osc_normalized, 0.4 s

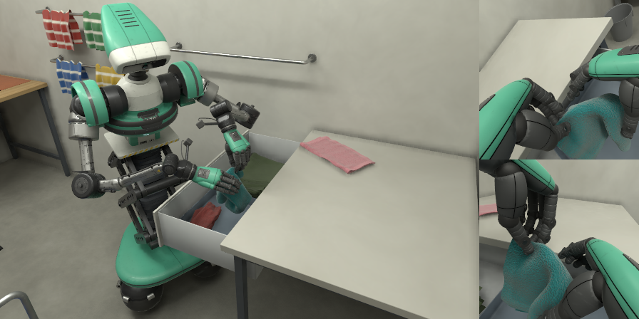R 496 118 231, -6 63 -78, 87 41 26, 92, tips 15 -7 124, 21 100 126, 4 100 126, -13 100 122, -28 99 105. L 488 168 280, -1 0 -100, -100 0 1, 3, tips 18 -40 123, 20 -59 126, 4 -56 125, -13 -51 122, -27 -53 110. Base. Camera 1454 -457 976, -72 48 -50, 57 82 -4

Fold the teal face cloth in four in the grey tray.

[-0.011, 0.001, 0.010, 0.000, 0.000, 0.000, -0.91, 0.000, 0.000, 0.000, 0.000, 0.000, 0.000, 0.000, 0.000, 0.000, 0.000, 0.000, 0.000, 0.000, 0.000, 0.000, 0.000, 0.000, 0.000, 0.000, 0.000, 0.000, 1.00, 0.000, 0.000, 0.000, 0.000, 0.000, 0.000, 0.000, 0.000, 0.000, 0.000, 0.000, 0.000, 0.000, 0.000, 0.000, 0.000, 0.000, 0.000]
